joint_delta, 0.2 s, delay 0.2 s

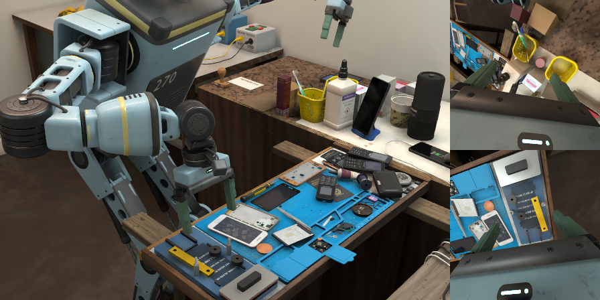R joints 107 75 -84 121 -105 82 65, 453 -374 892, 19 -5 -98, -30 -96 -1, 110. L joints 96 94 -56 94 120 -102 3, 368 516 1025, -2 -46 -89, 6 89 -46, 110. Torso joints 398. Base. Camera 945 -1145 1535, -45 76 -47, 86 51 0

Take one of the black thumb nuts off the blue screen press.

R494499502488505483408493
